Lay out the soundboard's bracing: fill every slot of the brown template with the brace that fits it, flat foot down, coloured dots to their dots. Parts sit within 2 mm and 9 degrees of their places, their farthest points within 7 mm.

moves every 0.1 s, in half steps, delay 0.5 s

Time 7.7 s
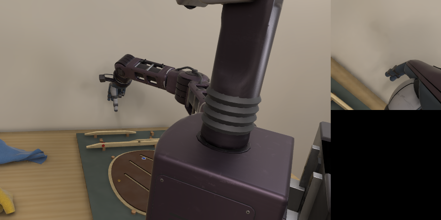C521 R463600520499600505466495594080t513489603i520589604m505590605r491533556l482532551e525556453

R500516496t500512501i500485501m500488500
R500544496500498502500t500511501
R500572498t500514501i500488500m500488500
R502592498t500512500i500489500m500488500
R500588498t500513500i500488500m500488500
R500568496t500512500i500490500m500488500e486522497
R500542496t500504500i500495500m500495500
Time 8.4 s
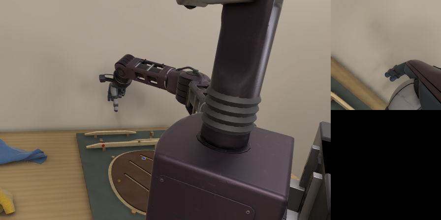C521 R464600520499600505466495594079t513493604i520584605m505586605r491533556l482532551e526556453

R500524496t500503500i500498500m500495500
R502514496t500500499i500499500m500499500
Rt500510498i500494499m500494498r500501498l500500498
Rt500501500i500499500m500499500r500501500l500500499
Rt501509499i500496499m500495499r500500499
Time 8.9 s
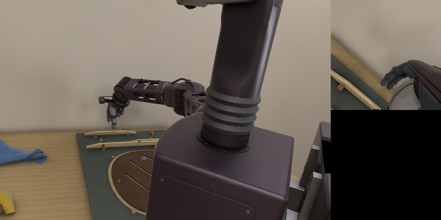C521 R464620520498600504465495594039t513513605i520563605m505566605r491533556l482532551e524564453

Rt500497501i500503500m500501501r500500501
R500500498t500502500i500496500m500496500
R500510500t499502501i500497501m500496501
R498520500500502500500
R498518498t500504500i500495500m500495500
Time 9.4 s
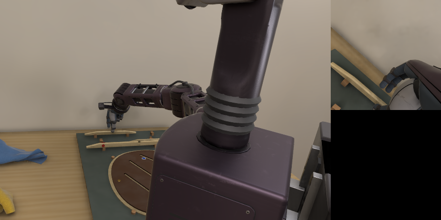C521 R464624520498600505465495594027t513519604i520559605m505560604r491534555l482533550e523565452

R498510498t500505500i500494500m500494500
R502504498t500505500i500494500m500494500
Rt500504500i500495500m500495500
R500498496t500505500
Rt500503499i500497499m500498499r500500499
